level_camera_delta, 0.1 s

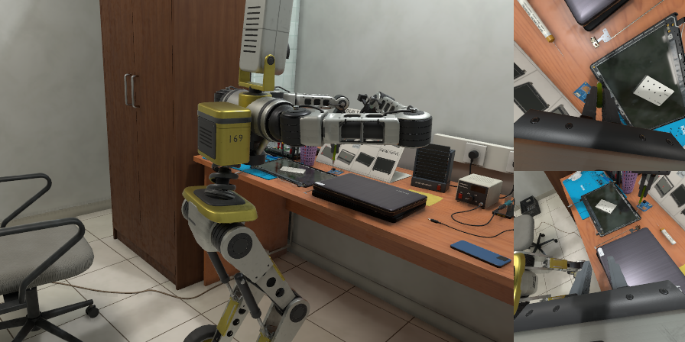R 324 322 1482, -35 71 61, 87 0 49, 30. L 359 447 1841, -2 100 2, -100 -2 3, 10. Base. Camera 1320, 1 29 96, 100 -4 0

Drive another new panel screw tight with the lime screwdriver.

R500500500 L500500499501439499490
